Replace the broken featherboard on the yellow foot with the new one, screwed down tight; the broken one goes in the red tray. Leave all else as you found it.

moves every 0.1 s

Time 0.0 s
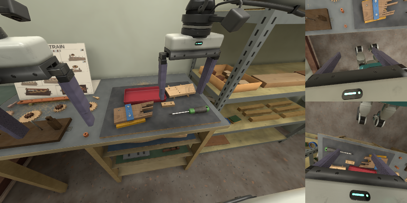C541 R524556319500600500403500476128e594502294 L446553283500600500597500524128e386499240

hold
B505500502
B518500508
B533500514
B540501516
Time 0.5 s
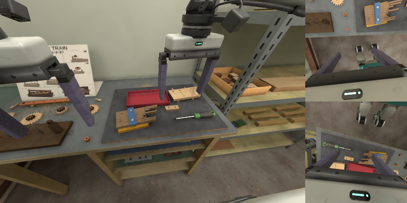C541 R524556319500600500403500476128e595502291 L446553283500600500597500524128e387499238

B535501514
B521500509
hold
hold
hold
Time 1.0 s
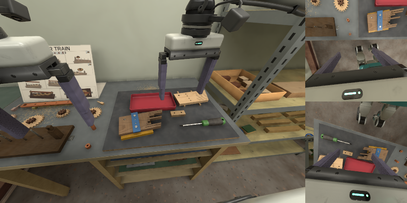C541 R524556319500600500403500476128e594502295 L446553283500600500597500524128e386499240

hold
hold
hold
hold
R501501500500504500460 L500499500500504500460
R503502501500510500460 L500498500500510500460
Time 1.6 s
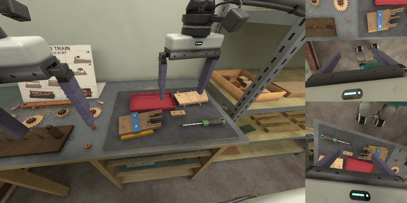C541 R524556319500600500402500479128e595502294 L446553283500600500598500521128e386499240

R505504501500518500460 L500496500500519500460
R507506501500525500460 L500494500500527500500
R509508501500530500460e508498494 L500493501500532500500
R510509501500533500460e508497493 L500492501500535500460
R510508501500534500460e508499493 L500492500500536500468
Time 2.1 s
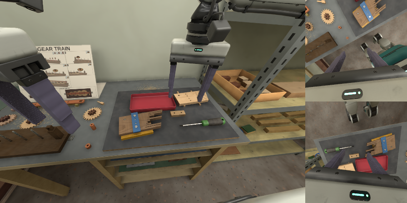C541 R529560319500600500404500528080e598501292 L446550283500600500595500469088e386502242

R510508501500534500462e508500494 L500492500500536500500
R510508501500535500500e508500494 L500492500500536501500
R510508501500535500500e507499494 L500492500500536501500e503498502
R510508501500534500500e507499494 L500492501500536500500e503495498
R510508501500534500500e507499494 L500491500500536500500e503493497
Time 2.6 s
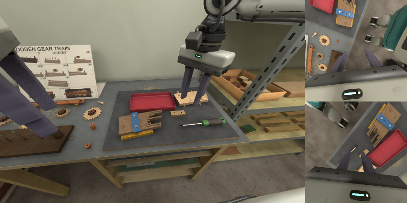C541 R534565320500600500442500581042e602501288 L446545283500600500553500415060e387502244

R510508502500535500500e507500494 L500492500500536500500e503494498
R510508502500535500500e506500494 L500492501500536500500e503494497
R510508501500535500500e506500494 L500492501500536500500e502495498
R509508501500535500500e506499494 L500492500500536500500e502495498
R510508501500534500500e506501495 L500492500500536500500e502495498
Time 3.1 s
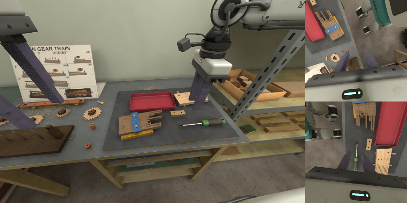C541 R540569321500600500506500600042e606501285 L446541283500600500486500401056e388499243

R510508501500534500500e509508498 L500492500500536500500e503495498
R510508502500535500500e509509499 L500492501500536500500e503496498
R510508502500535500500e508510499 L500492501500536500500e503495498
R510508501500535500500e509511499 L499492500500536500500e503494497
R510509501500534500500e508509499 L500492500500536500500e503493495
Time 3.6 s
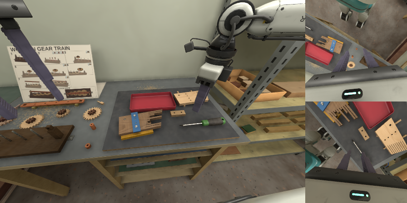C541 R545574322500600500566500575042e611506284 L446536283500600500426500433056e390496242

R510508501500534500500e508511499 L500492500500534500500e502496499
R510508502500535500500e508510499 L500493500500530500500e502497500
R510509502500535500500e506507498 L500496501500522500500e502495497
R510508501500535499500e507510498 L500497501500513500500e501496497
R510508501500534499500 L500498500500506500500
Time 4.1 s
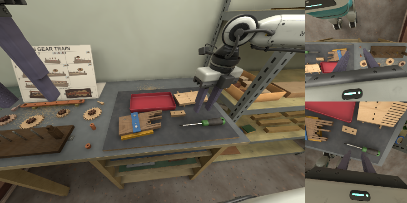C541 R551579323500600500599500517042e615511283 L446533284500600500403500475056e391494241

R510508502500534500500 L500500500
R509508501500535500500e508509496
R510508501500535500500e508512497
R510508501500535500500
R510508502500535500500
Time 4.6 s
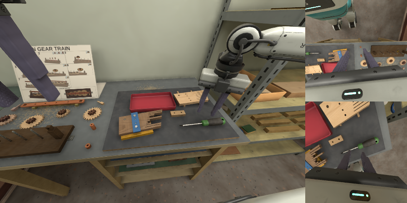C541 R557583323500600500588500452042e619516281 L446533284500600500403499477056e391494241

R510508501500534500500
R510508501500534500500e506511497
R510508502500535500500
R510509501500535500500
R509508501500532499500
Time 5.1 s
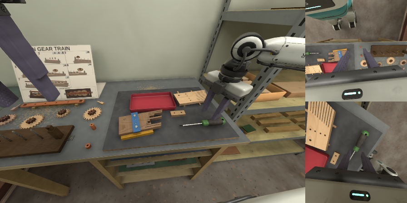C541 R562588324500600500539501408042e623521279 L446533284500600500403500476056e391494241

R508507501499528500500
R506505501500520500500
R504503501500512500500
R501501500500505500500
hold
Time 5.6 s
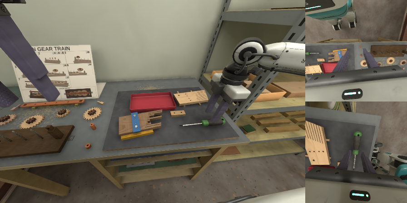C541 R565590325500600500507500400042e624523278 L446533284500600500403500476056e391494241

R500500500500500500500
hold
R500500500500500500504
R500504500
R500509501500499500500
R501517501500498500500
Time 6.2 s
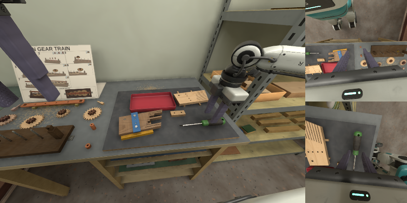C541 R565593325500600500508500400046e624524278 L446533284500600500403500476056e391494241

R501523501500498500500
R501524501
R501522501500499500500
R500517500e501510502
R500512500
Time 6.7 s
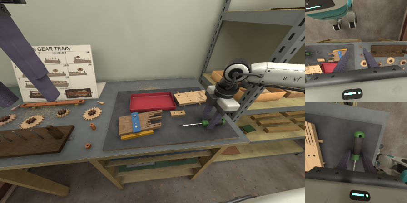C541 R565605325500600500510500400046e624528279 L446533283500600500403499477056e391494241

R500506500
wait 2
R500500500500500500460
R500500500500500500460
R500500500500500500460
hold
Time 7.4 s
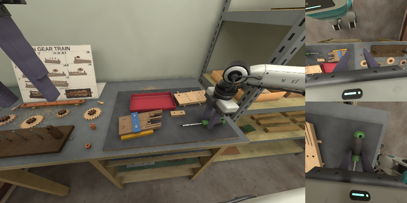C541 R565606325500600500510500400031e624529279 L446533284500600500403500476056e391494241

R500500500500500500469
hold
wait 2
R500493500
R500484500
R499471500
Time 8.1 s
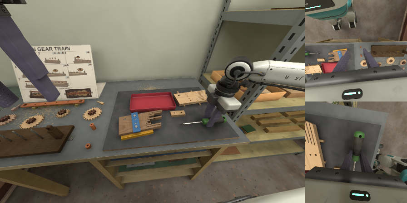C541 R565601325500600500510500400030e624528279 L446533284500600500403500476056e391494241

R497462500501497501500
R490468499501489504500
R482479499502481507500
R478487499503477508500
R477490498503476509500
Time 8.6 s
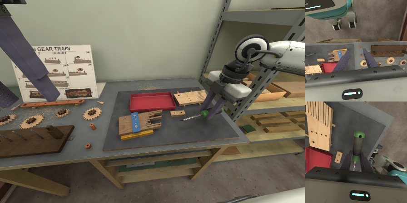C541 R557587324489599502539506408030e625526278 L446533284500600499403499476056e391494241

R478491497503477509500
R478491497503477509500
R478491497503476509500e498496501
R478491497503477509500
R478490497503477510500
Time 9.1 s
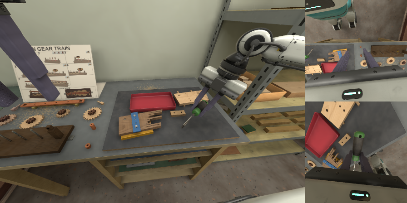C541 R545582323472596498573520434030e624525279 L446533284500600500403500476056e391494241

R478491497504477510500
R478491497505478510500
R478491497507478510500
R478490497508479511500
R478490497509479512500
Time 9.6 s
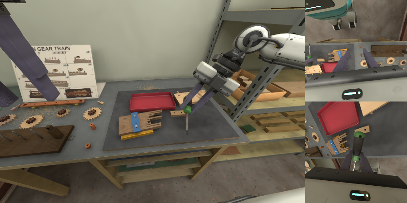C541 R532577321455589494587542473030e623526281 L446533284500600500403499477056e391494241

R478491498510480512500
R479491498511481512500
R479490497512482513500
R479490497512482514500
R479490497511482513500
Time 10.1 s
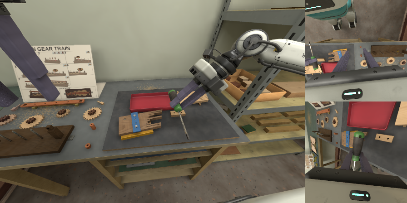C541 R520572319437577492576564516030e623530281 L446533284500600500403499477056e391494241

R479490497511482513500
R479491497512482513500 L500500500
R479491497513483514500e497502504
R479491497514484514500
R479491497515485514500
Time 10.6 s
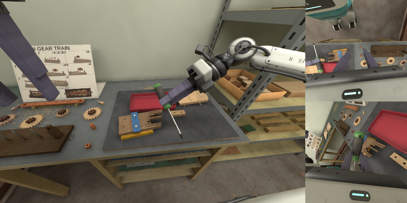C541 R508566318422562486546571553030e622531283 L446532284500600500403500476056e391494241

R479492497516487514500
R480493497517488514500 L501500501
R480493498518490515500 L505500504
R480493498518491516500 L510500508
R481494498518492515500 L519501516
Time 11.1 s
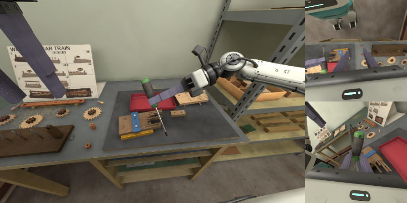C541 R497562316410542486514556582030e621537285 L449532286500600499403500476056e393493243

R480494498518492515500 L528501524e524491520
R481494498518492516500 L535501529e532490524
R482495498518492516500 L539501531e537493526
R481495498519492515500 L540501532e540496526
R481494497519492515500 L539500532e541499524
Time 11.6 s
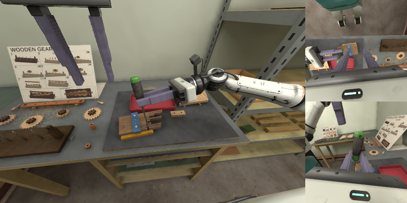C541 R486560315404520482487524596030e617546289 L469533303499600499403499477056e412490257

R483494496517493515500 L535501530e540501520
R485495497515494513500 L531501526e537502516
R489496497511496509500 L522500519e527502510
R494498498507497506500 L513500511
R497499499 L506500505
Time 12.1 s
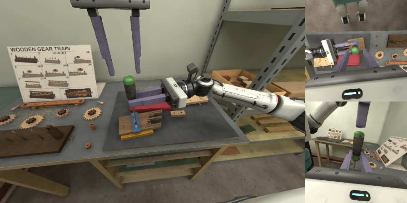C541 R480558313403506476476500597030e612556293 L482534314499600499403499477056e430491266

L502500501501500499500
hold
hold
hold
hold
L500504500
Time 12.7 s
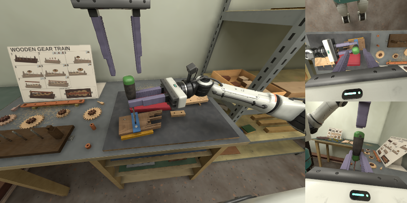C541 R480558313403506476476501597030e611556294 L482534314500600500403500476056e430491266

L500510500
L500519501
L500526501
L499528500e490508503
L499527500e492507503
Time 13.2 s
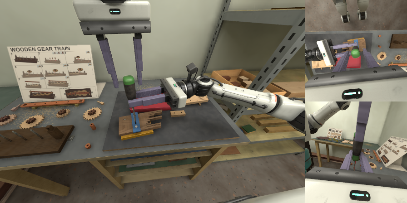C541 R480558313403506476476501597030e611556293 L482544314500600500403500476056e426494267

L500520499
L500513500
L500506500
hold
hold
L501500500500500500460
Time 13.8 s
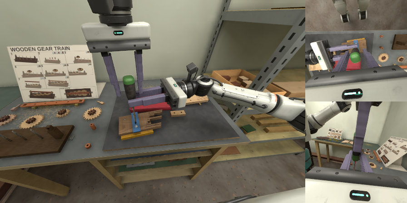C541 R480558313403506476476501597030e611556294 L482551314500600500403500476056e424496268

L500500500500500500460
L500500500500500500460
hold
hold
L500500500500500500463
R501499500501500500500
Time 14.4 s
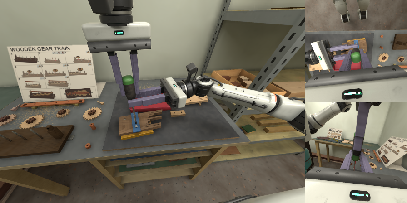C541 R479558313403506476476501597030e611556294 L482551314500600500403500476031e424496268

hold
hold
hold
hold
hold
R501500500500500500518
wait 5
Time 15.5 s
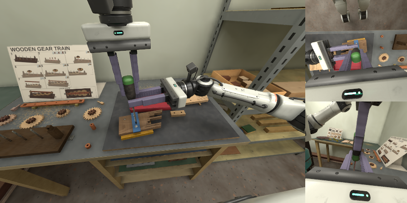C541 R480558313403506476476501597030e611556294 L482551314501600500403501476031e423496268

hold
hold
R500500500
hold
R503500501
R509499502
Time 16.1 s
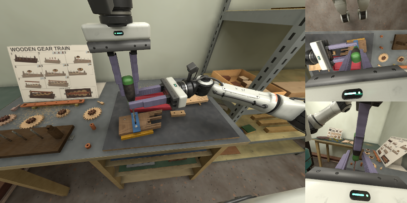C541 R480558313403506476476500597048e612556293 L482551314500600500403500476031e424496268

R517502505501500498500
R526507508502500495500
R523516509503500489500
R510527509504499481500
R500534509505499477500
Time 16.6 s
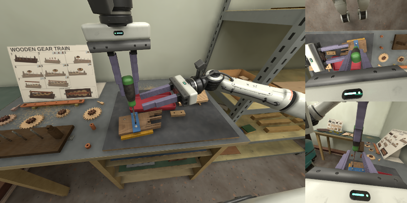C541 R490565318406524476476500597048e615551291 L482551314500600500403500476031e423496268

R498536508506500476500
R499535508506500475500e485477516
R500534509506500475500e481476518
R501533509506500477500e478479517
R501530509506500479500e477482516
